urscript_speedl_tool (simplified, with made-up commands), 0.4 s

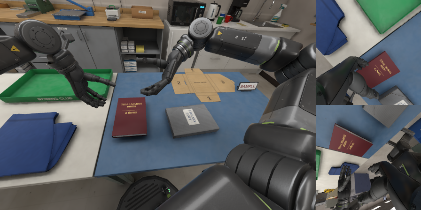R -41 210 312, -98 6 -18, 15 84 -53, 89, tips 15 -3 125, 21 100 126, 4 102 125, -12 100 122, -28 101 104. L -187 304 318, 81 58 11, 57 -82 7, 89, tips 15 3 125, 21 -100 126, 4 -102 125, -12 -100 122, -28 -101 104. Base. Camera 489, 5 76 65, 100 -6 0

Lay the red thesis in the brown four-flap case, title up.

right: speedl(in_tool([0.107, 0.079, -0.029, -0.48, 0.08, -0.44]), a=5)
right: rq_move(47)
right: set_thumb([0.000, 0.014, -0.001])
right: set_index([0.000, -0.015, -0.001])
right: set_middle([0.000, -0.017, 0.000])
right: set_ring([0.000, -0.018, 0.000])
right: set_little([0.001, -0.020, 0.008])
left: speedl(in_tool([-0.003, -0.063, 0.027, 0.07, -0.03, 0.02]), a=5)
left: rq_move(48)
left: set_thumb([0.000, -0.011, 0.001])
left: set_index([0.000, 0.019, -0.001])
left: set_middle([0.000, 0.017, 0.000])
left: set_ring([0.000, 0.020, 0.000])
left: set_little([0.001, 0.020, 0.008])
set_base([0.000, 0.000, 0.000])
